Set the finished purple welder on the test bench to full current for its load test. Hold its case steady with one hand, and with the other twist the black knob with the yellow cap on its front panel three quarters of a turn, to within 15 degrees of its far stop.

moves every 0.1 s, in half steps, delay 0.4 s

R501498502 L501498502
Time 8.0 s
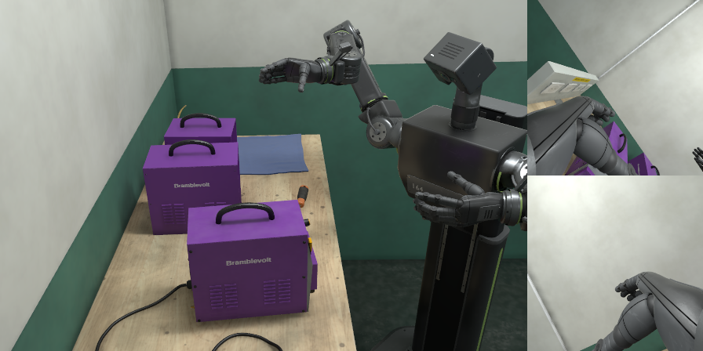C530 R508601540452517414414471542081t513490603i518589604m503590605r489590602l476588586e557605641 L578628461437494577577489563081t513510603i518411604m503411605r489410602l476412586e663692450

hold
Li501500500r500509501l500502501
Lm501500500r500536496l502520506
Li502500500m502500500r502553473l505545497
Lr502543457l506551473
Lr502519463l503531461
Ll501510471
Ll501500489
Li500501500r500500496l501500495
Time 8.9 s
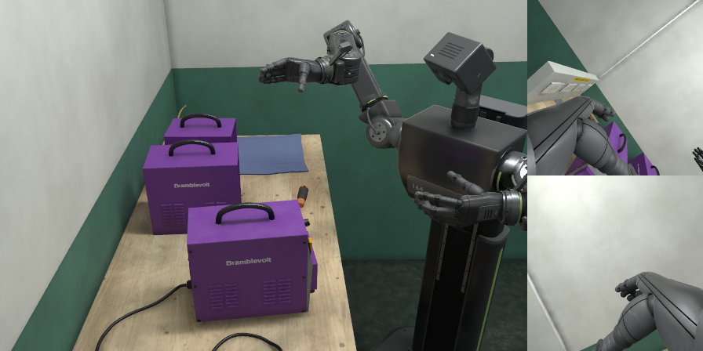C530 R508600540452517414414471542081t513490603i518589604m503590605r489590602l476588586e557605641 L578627461437494577577489563081t513510603i519411604m504411605r489448596l478435591e663692450

R497506495508496502500t500506501i500494501m500494500r500494500l500496502e486504496 L492506508498496499500t500494501i500509501m500506500
R488518482519492505500t500511501i500489501m500488500r500488500l500491504e470510490 L474516518496492499500t500489501i500514501m500512500
R477532465533486509500t500511501i500487501m500488500r500488500e462508481 L454530533495484496500t500488501i500514500m500512500
R466544451547482511500t500512500i500489500m500488500r500489500l500495503e467498470 L438544545493478494500t500488500i500512500m500512500
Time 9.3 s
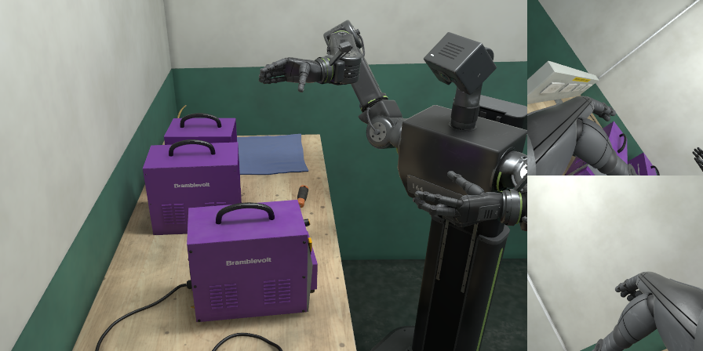C530 R508600540452517414414471542081t513490603i518589604m503590605r489590602l476588586e557605641 L578627461437494577577489563081t513511603i520411604m505411605r491467559l482468554e663692450

R460552443555478513500t500511500i500489500m500488500r500488500l501493502 L429552555493474494500t500488500i500512500m500512500
R459556439558476514500t500505500i500499500m500498500r500494500l501493502e466492457 L430556560491472493500t500487500i500505500m500512500
R461556439558476516500t501521497i500490499m500494499r500495500l500491501e454500454 L433558564491472495500t500489500i500505500m500510500
R461556439558476516500t500504500i500497500m500496500e445506450 L434560565491472493500t500496500i500504500m500505500
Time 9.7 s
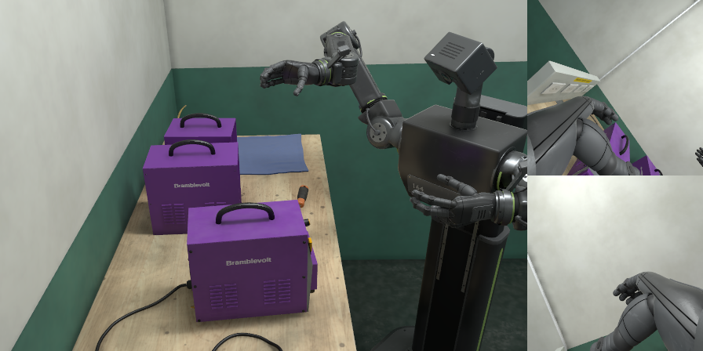C530 R507603537455524414413466536067t513499605i518578606m503579605r490579602l476580589e553606640 L574630463433495574574489566065t513501605i520425605m505421605r491467556l482467550e663693450

R459558439558474516500t501514498i500491499m500493499e447508444 L438564568491472493500t500497500m500503500
R459560439558474514500t500494501i500501500m500499500r500499500e450506439 L444564570491472493500t500495499i500503499m500504499r500499499
R461562439558474514500i500502500e452508433 L449566573491472495500t501482496i499508498m500510497r500500498l500500498
R462562442558476516500t499492501e453508429 L455566575491472495500t500496500i500502500m500502500r500500499l500500499
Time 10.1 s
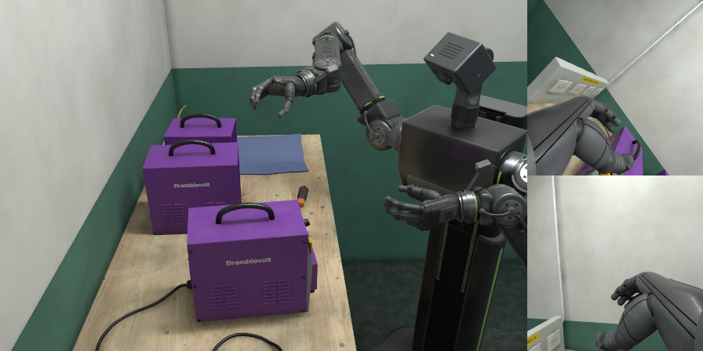C530 R499613526463549421413451510046t513512604i518569606m503571605r490569602l477572592e548605633 L561640472422501563562490578039t513486605i520435605m505435605r491467556l482467550e656696452

R465558447554478515500e457512430 L462564570493474496500t500505501i500498501m500497501r500500501l500500501
R469552454548480513500e462514436 L470558562493478494500r500500501l500500501
R474548460542482512500e466516441 L475552560493482496500e441574602
R474552460542482512500e465520439 L479554561493480496500e436618694
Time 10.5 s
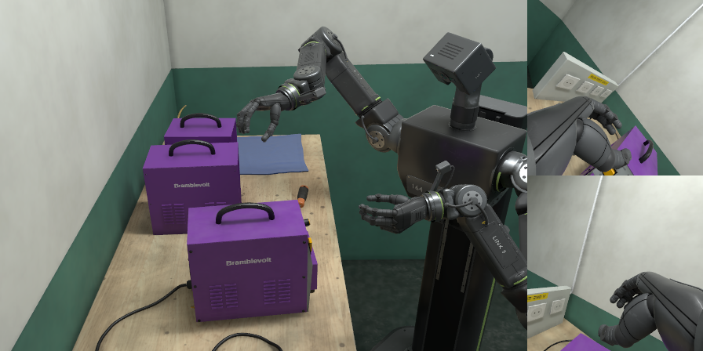C530 R492625516469572438418446479038t513516604i518565605m503566605r490567602l477568592e539606623 L550652484413507549548492587024t513478604i520441604m505442604r492466555l482467550e643703458

R470562457548480513500e461526429 L479564569493476494500m500499500e454618713
R467568460553478512500e459534424 L478570571493472494500e479580675
R466570464553478512500e460542427 L478568571493472494500
R473564470547480511500e465544439 L479558561495478496500
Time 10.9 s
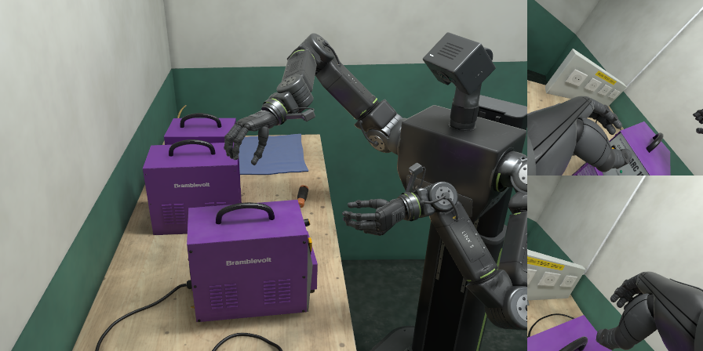C530 R486635508469586459427451453042t512512605i518567605m503567605r490567602l477568592e532608612 L544663495407512536536495593031t513482604i520439605m505439605r492467556l482467550e632712469

R481554478537484510500e471540455 L477544546495482496500
R489534489525490509500e479530471 L481526530
R497516497e489518487 L489512516498494499500
Re495508495
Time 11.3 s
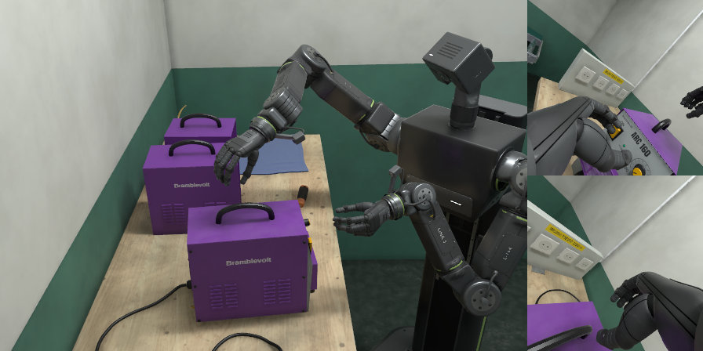C530 R479647502467593482437464431042t512512605i518567605m503567605r490567602l477568592e526613600 L539674507404516521521498598032t513483605i520439605m505438605r492467556l482467550e627728500

R504500501
hold
L504498499
hold
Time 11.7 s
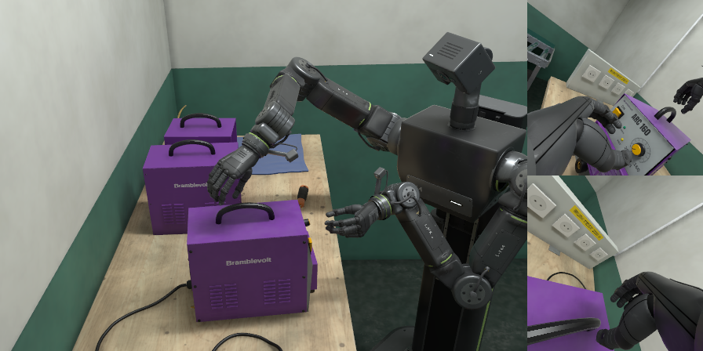C530 R476654500463593496444475421042t512512605i518567605m503567605r490567602l477568592e522618594 L535680513402518513513500599032t513483605i520439605m505438605r492467556l482467550e626729506

hold
R506496502
hold
R506496500
hold
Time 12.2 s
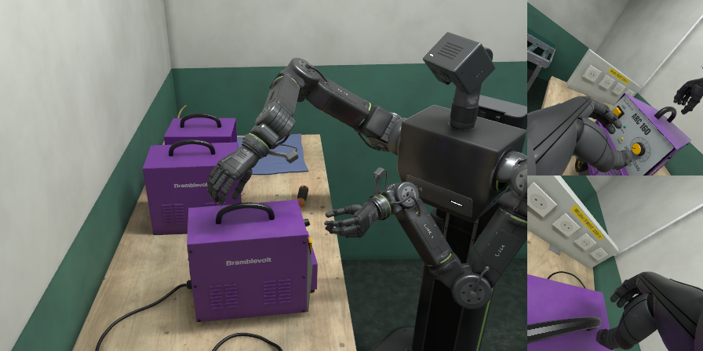C530 R476655500463593496444475421042t512512605i518567605m503567605r490567602l477568592e521619594 L536680513402518513513500599032t513483605i520439605m505438605r492467556l482467550e626729507

hold
hold
R494518498 L490502499e492494490
R486538498t500503500i500497500m500498500r500497500l500497500 L477506502e483488479
R478556498t500506500i500495500m500496500r500495500l500494500 L462510502e475480470
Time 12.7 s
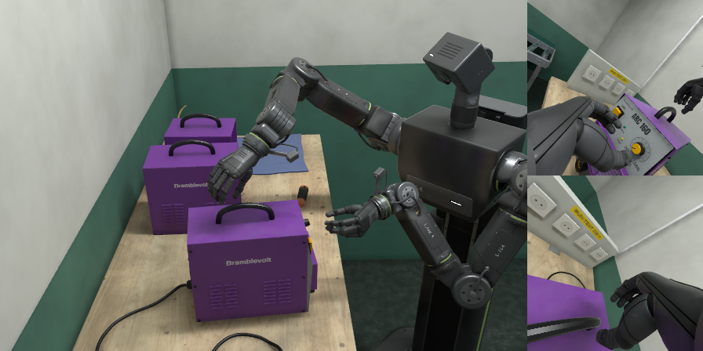C530 R476654500463593496444474421042t512512605i518567605m503567605r490567602l477568592e522619594 L536680513402518513513500599032t513483605i520439605m505438605r492467556l482467550e626729507

R478560498i500495500m500496500r500495500 L455510504e471476469
R482552497t500505500i500495500m500496501r500495500l500494500 L457508505e469474469
R488540499t500505500i500495500m500496501r500495500l500495500 L463506506t500497500i500503500m500503500e471474471
R494526498t500505500i500495500m500495500r500495500l500495500 L470504504t500495500i500505500m500505500e475478477
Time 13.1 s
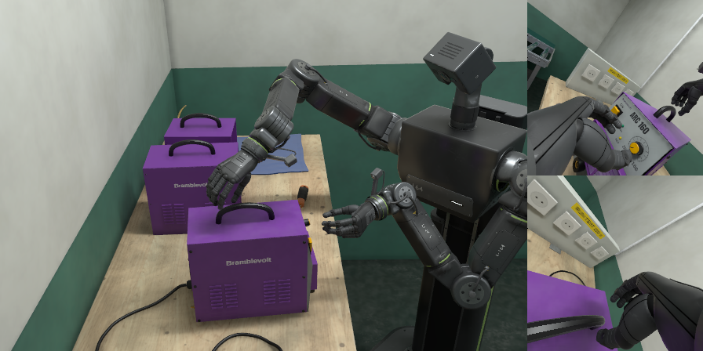C530 R475658499463593496444474421039t513513605i518565605m503566605r490566602l477567592e521620593 L533681513402518512513500599032t513483605i520439605m505438605r492467556l482467550e625728505

R498516499t500505500i500495500m500494500r500494500l500495500 L477504502t500495500i500505500e482480483
R498514499t501505500i500495500m500494500r500494500l500495500 L485502502t500495500i500505500m500505500e487486488
R494516498t501504500i500495500m500495500r500494500l500495500 L490504499t500496500i500505500m500505500
Rt502504500i500495500m500494500r500494500l500495500 L494502498t500496500i500505500m500505500
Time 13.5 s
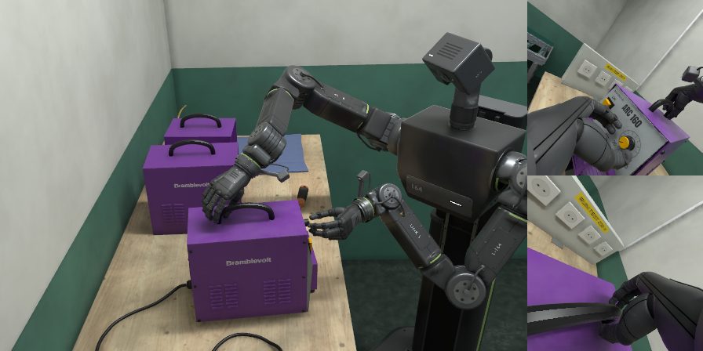C530 R471667499463593496444474421027t512520605i518558605m503560606r490559602l477559592e519624592 L525683514402518512513500599029t513482605i520440605m505440605r492467556l482467550e620724500

Rt502505500i500495500m500494500r500494500l500495500 Lt500496500i500505500m500505500
Ri500495500m500494500r500494500l500495500 Lt499500500i501500500m500505500
Rt502499500i500494500m500494499r500494500l500495500 Lt500496499i500503499m500501499
Ri500499499m500494499r500495500l500495500 Lt501487496i499506498m500504497r500499498l500499498
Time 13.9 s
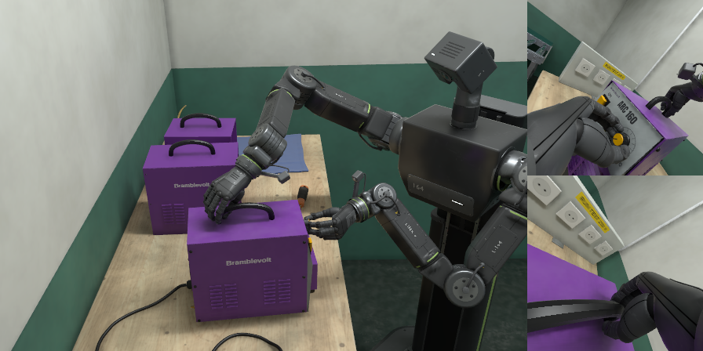C530 R471668499463593496444474421015t510525604i518552605m503553606r490552602l477553592e518624592 L523683514402517512513500599017t513476605i520447605m505446605r492467556l482467550e617721498

Rt503506499i500497499m500499499l501496500 Lt501483495i499508498m500506497r500500497l501500498
Rt504515496i499494497m500498498 Ll501500498
Rt505522493i499490496m500497498 Lr500500498l501500498
Rt505522492i499489495m500495497 Lm499507497r500500498
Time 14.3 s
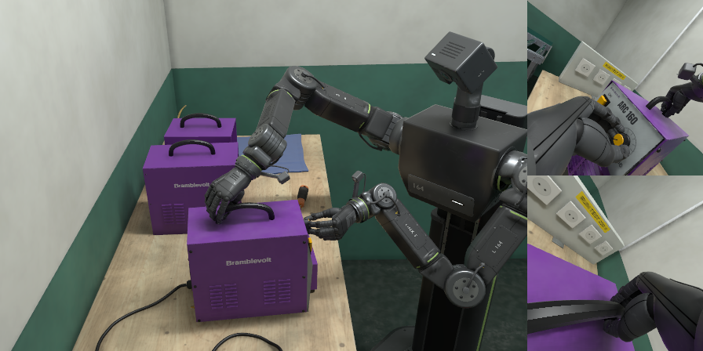C530 R471668499463593496444475421009t510526604i518548606m503547606r490545603l476547592e518624592 L523683514402518513513500599015t513476605i520449605m505448605r492467555l482467550e617721498

Lr500500498l500500498
Rm501495498
L497500497t502485495r500500498l500500498
Rt505520493 L495502496
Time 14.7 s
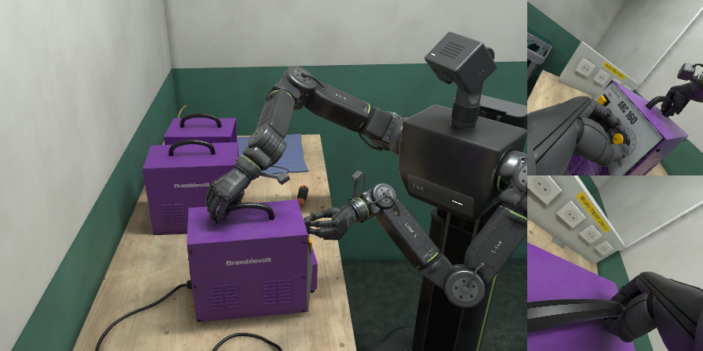C530 R471668499463593496444475421006t509528604i517547605m503547605r490542603l477544592e518624592 L523683514402518512513500599013t513475605i521450606m506448605r492466552l483467547e617721498

Lr500500498l500499498
Lt502482494i498507497m500508497r500499498
Lt502480493i498508497
Lt503478492i498509496m500509496l500499499
Li498509497r500499499
L496502499490502499500e500492479
L496500499472506503500e503482453
L496500499448510507500e510470424
L497500497425514508500t502479492r499499499
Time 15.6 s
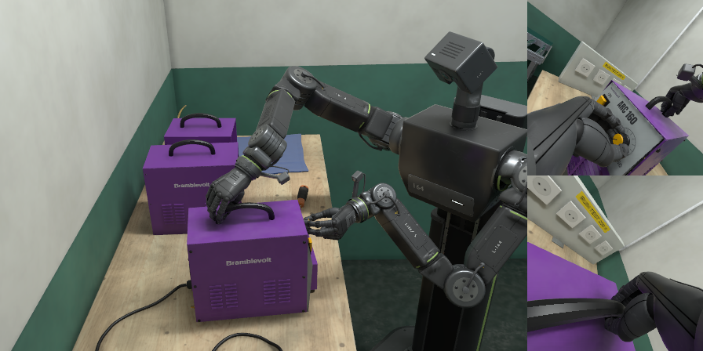C530 R471668499463593496444474421006t510529604i517548605m503547605r490542603l477544592e518624592 L522683514402517512513500599013t513475605i520450605m505449605r492466548l482466543e617721498

L496500499408518510500
L496502499401520512500e529456408
L496502499399520512500
L497502497399520512500
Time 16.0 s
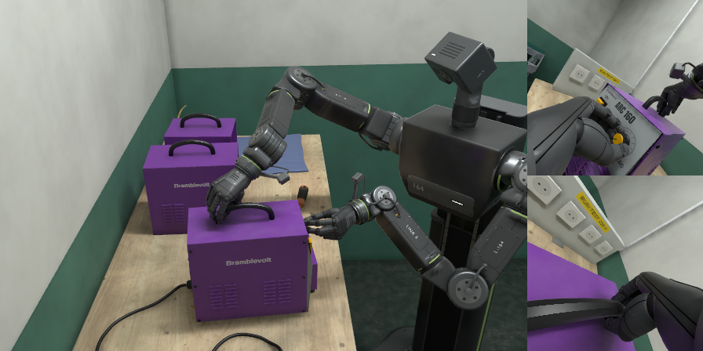C530 R471668499463593496444474421006t510529604i517547605m503547605r490542603l477544592e518624592 L522683514402518512515514598013t513474604i520450605m505448605r492465547l482465543e617719492

L496502499397520511500e524436421
L497502497397520511500
L496500499397520511500e517424432
L496500499399518512500
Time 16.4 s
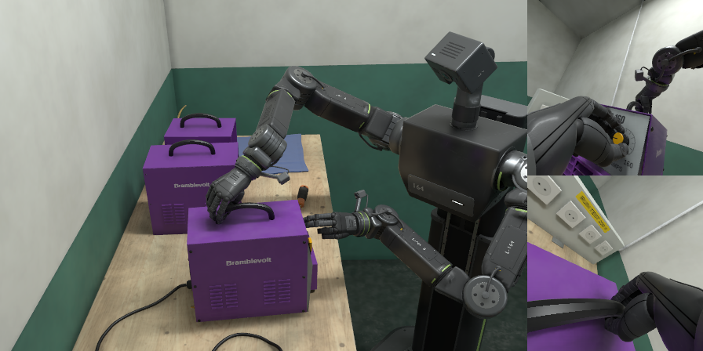C530 R471668499463593496444474421006t509528604i517547605m503547605r490542603l477544592e518624592 L522683514402517512521565573013t513474604i520450605m505448605r491464547l482465543e622712476

L496500499399518512500e509418446
L496502499397518511500
L494502498397520511500
L494502498397520511500t501482494i498511496m500510496e499402465
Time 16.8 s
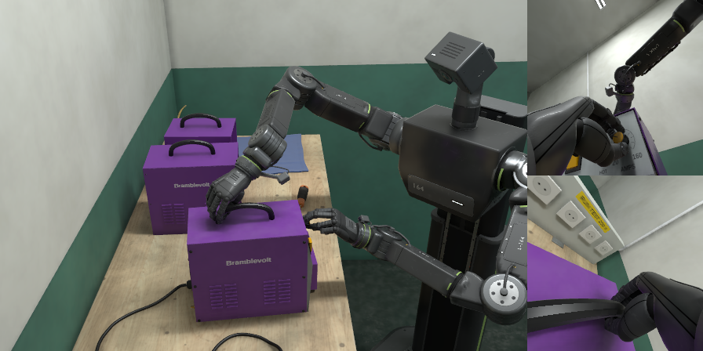C530 R471668499463593496444474421006t509528604i517547605m503547605r490542603l477544592e518624592 L522683514402518513520596520012t513473604i520449606m505448605r491464547l482465543e626701464

L494500498397520511500
L494500498397520511500
L494502498397518511500
L494502500397518511500
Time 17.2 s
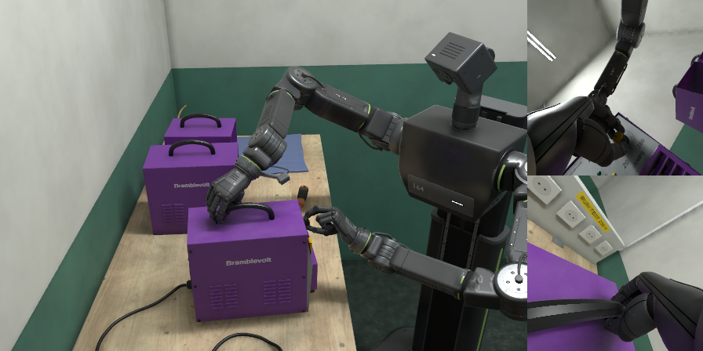C530 R471668499463593496444474421006t509528604i517547605m503547605r490542603l477544592e518625592 L523683515402518512511591460011t514472604i520449606m505448605r491464547l482465543e627688455

L494502500399518512500t499483494i498512495m500510495
L494502500397520511500
L494502500397520511500
L494502500397520511500
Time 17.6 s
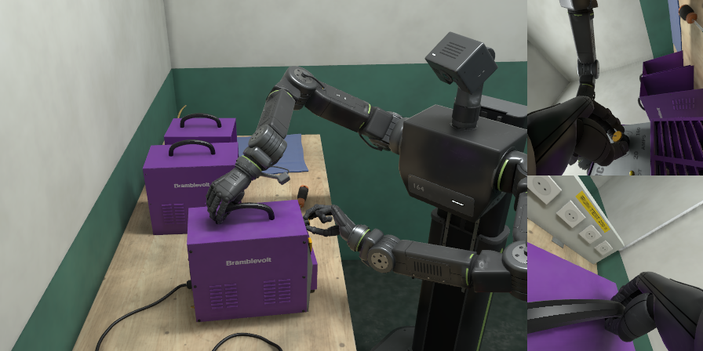C530 R471668499463593496444474421006t509528604i517547605m503547605r490542603l477544592e518624592 L523683514402518512498552414011t514472604i520449606m505449606r491464547l482465543e626668451

Rt506520492 L494502500398518509500
L494502500398518509500t504484494m499512494
L494502500398518509500
L494502500397520511500
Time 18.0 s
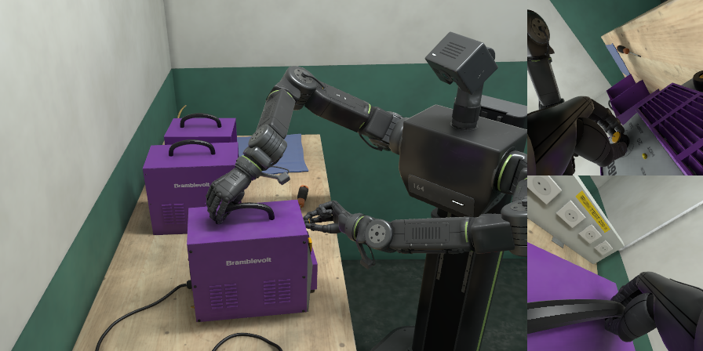C530 R471668499463593496444474421006t509528604i517547605m503547605r490542603l477544592e518624592 L523683514402517512486493401011t511472603i520449605m505448606r491464547l482465543e622644455

L494502498397518511500t505482494i499509497
L494502498397518511500
L494502498400516510500
L492502498406516509500
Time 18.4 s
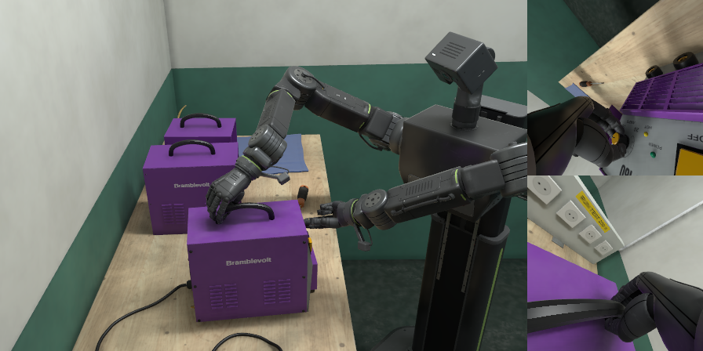C530 R471668499463593496444474421006t509528603i517547605m503547605r490542603l477544592e518624592 L523683514402517513479438425011t510473603i519450605m505448606r491464547l482465543e618620469

L493502496421514509500e484468618
L493502496438512508500e487484586
L493502496457506505500t502480493m500508496e491494554
hold
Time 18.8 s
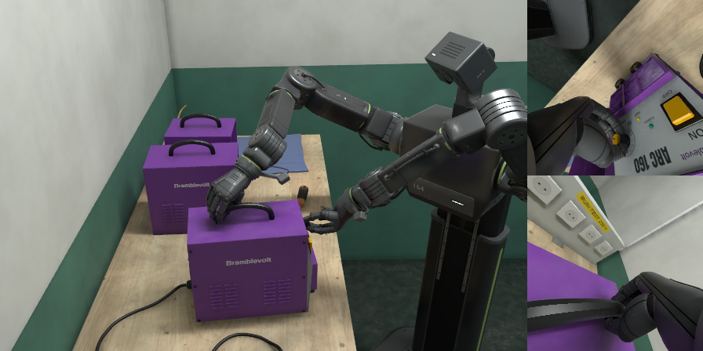C530 R471668499463593496444474421006t510529603i517547605m503547605r490542603l477544592e518625592 L523683514402517513480405476011t512474604i520451605m505450605r491464547l482465543e615605491

L493502496490500499500
hold
hold
Lt499480493
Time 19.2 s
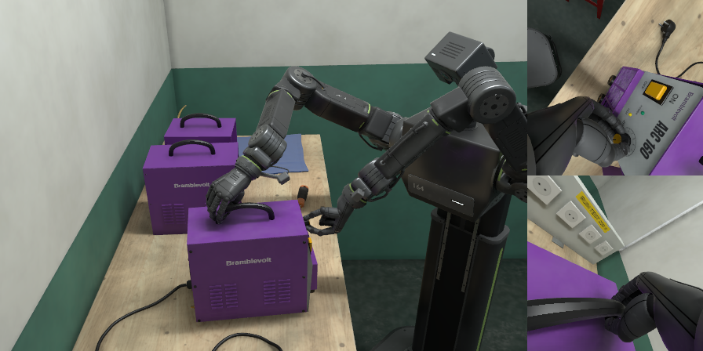C530 R471668499463593496444474421006t510529603i517548605m503547605r490542603l477544592e518625592 L523683514402517513485403517011t515474604i520451605m505451605r491464547l482465543e613600508

Rt503510497i500494498m500497498 Lt499490497i499504498m500504498
R495508496t501500500i500499500m500499500 L495502496t501500500i500501500m500501500
R497506497t500499500i500501500m500501500r500501500l500501500 L497500495t500501500i500499500m500499500
R497504497t500498500i500502500m500502500r500502500l500502500 L499500496t500501500i500498500m500498500e503500482
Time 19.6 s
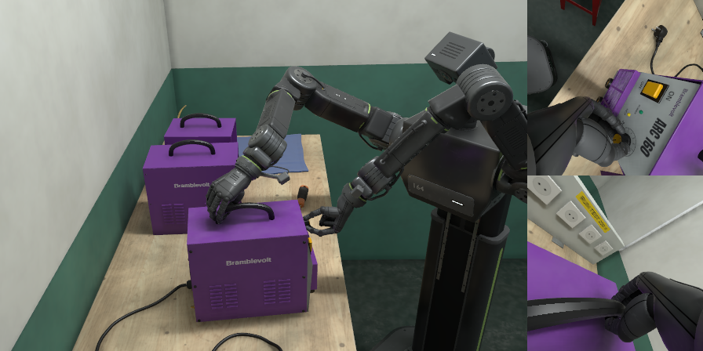C530 R471668499463593496444474421006t510529603i518548605m503547605r490542603l477544592e518625592 L523683514402518512485403521011t515474604i520451605m505451605r491464547l482465543e612600510

R498500499t500498500i500503500m500503500r500503500l500503500 L507498496t500501500i500497500m500497500e507500475
R502496499t500497500i500503500m500503500r500504500l500504500 L518498497t500502500i500497500m500497500e510498470
R508484500t501491501i500509500m500510500r500510500l500512500 L532494496t499508500i500491500m500490500r500500502l500500502
R514470502t502484501i500513500m500515500r500519500l500515501 L547490496t498513500i500486500m500485500r500501503l500501503
R524446504t503481500i500515500m500516500l500517501 L562486494i500486500m501487500r500502506l501503504e542490439
R534426505t502490500l500514500 L572486493r500501503l501501504e548496424
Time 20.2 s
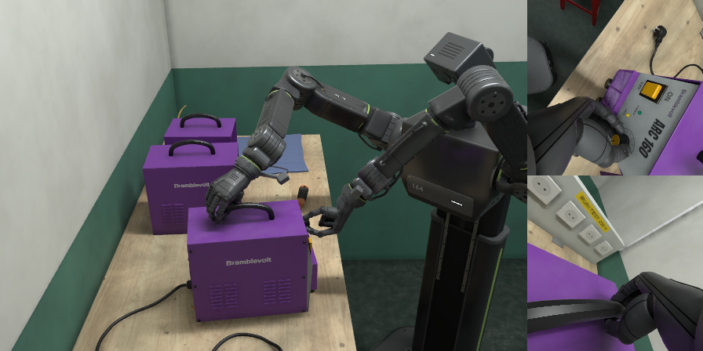C530 R471668499463593496444475421011t510526603i518550605m503549605r490544603l477546592e518624592 L523683514402518512485404521016t515477604i520448605m505448605r491464547l482465543e613600508

R541412503t501498500i500506500r500508499l500509499 L573488491l500500503e549502420
R541410503m500502500 L567488491r500500502l500500502e548504432
R534418503r500504500 L554490494e540504445
R526436503 L540492497l501500501e530506458
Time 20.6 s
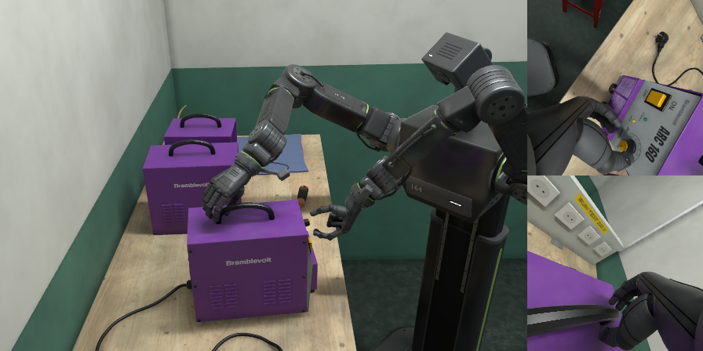C530 R472664499463593496444475421039t512512604i518563605m503563605r490561603l477561593e519622593 L529682513402518512485404521040t513488605i520435605m505434605r491466550l482467546e618598501

R518458503 L525496499r500500502l501500501e518504472
L515498500e508504486
Le502502494
R504498501
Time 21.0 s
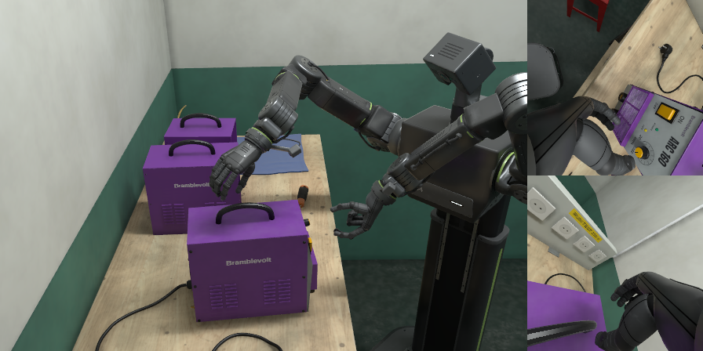C530 R478649500463593496444474421047t513509604i518569605m503569605r489569602l477570592e523617594 L540680511402518512485403521046t513490604i520431605m506432605r491466553l482467549e627598489

hold
hold
hold
hold
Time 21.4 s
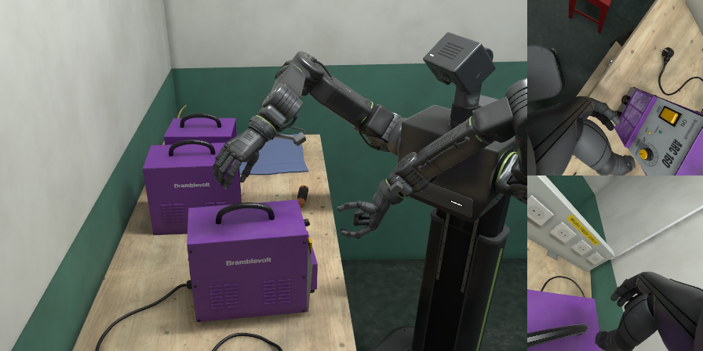C530 R480644500463593496444474421047t513510604i518569605m503569605r489569602l477570592e524615594 L544680511402518512485404521046t513490604i520431605m506432605r491466555l482467550e629599485

L506498502
hold
L506498502
hold
L504498499
hold
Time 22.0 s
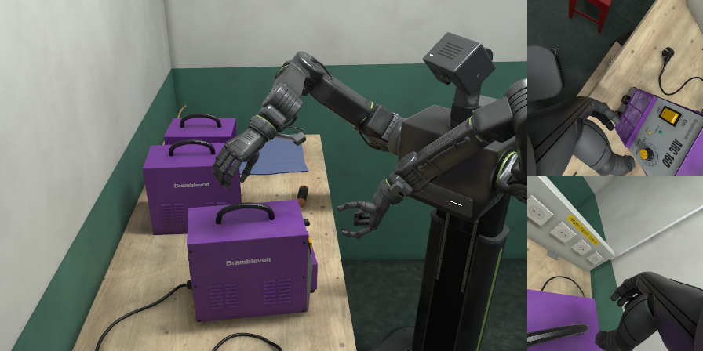C530 R480644500463593496444474421047t513510604i518569605m503569605r489569602l477570592e524615594 L544679511402518512485404521046t513490604i520431605m506432605r491466555l482467550e629599485

hold
hold
hold
hold
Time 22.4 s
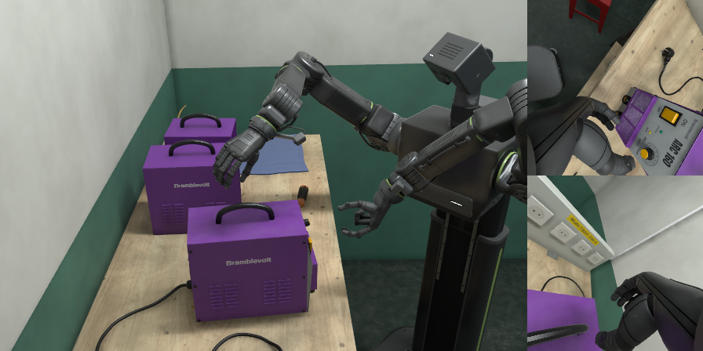C530 R480644500463593496444474421047t513510604i518569605m503569605r489569602l477570592e524615594 L544679511402518512485404521046t513490604i520431605m506432605r491466555l482467550e629599485

hold
hold
hold
hold
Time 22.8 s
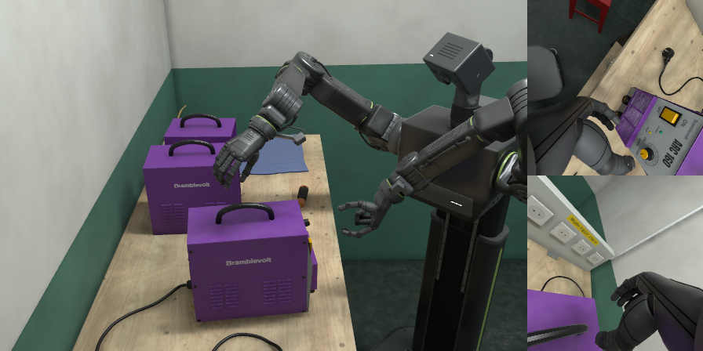C530 R480644500463593496444474421047t513510604i518569605m503569605r489569602l477570592e524615594 L544679511402518512485404521046t513490604i520431605m506432605r491466555l482467550e630599485

done
